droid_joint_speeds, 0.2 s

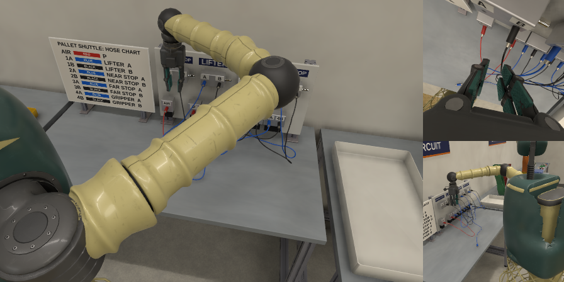R joints 101 15 84 89 -80 -86 43, 745 137 1078, 2 1 -100, 51 -86 0, 28. Torso joints 688. Base. Camera 3 -553 1665, 63 43 -65, 59 -81 3

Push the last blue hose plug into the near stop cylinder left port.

[-0.09, 0.19, 0.00, 0.66, -0.17, 0.08, -0.58, 0.75, 0.005, 0.000, 0.000, 0.00]
